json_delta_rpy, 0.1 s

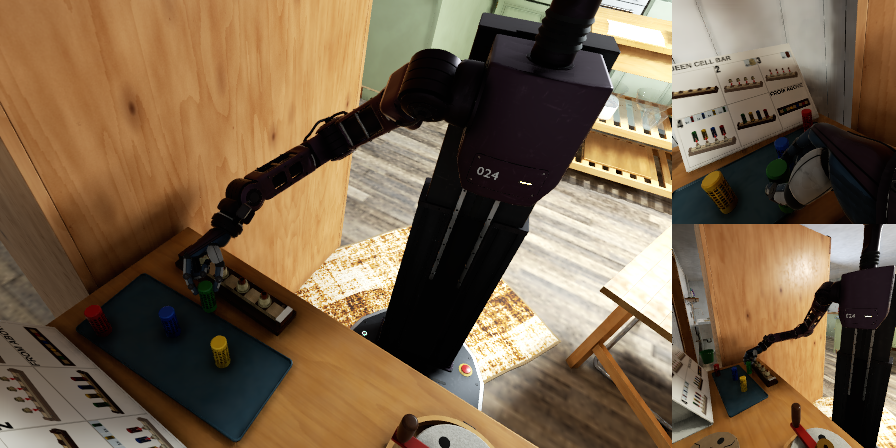R 363 -467 91, 65 44 -62, 56 -83 -1, 13, tips 13 20 104, 13 56 105, 5 36 59, -9 34 53, -18 33 48. Base. Camera 742 -116 739, -70 -19 -69, -34 94 8

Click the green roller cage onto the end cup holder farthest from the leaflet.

{"arm": {"position": {"x": -9.4, "y": 16.4, "z": 8.7}, "grip": 0.00, "thumb": {"thumb_x": 0.1, "thumb_y": 1.2, "thumb_z": 0.1}, "index": {"index_x": 0.2, "index_y": -2.0, "index_z": -0.7}}}
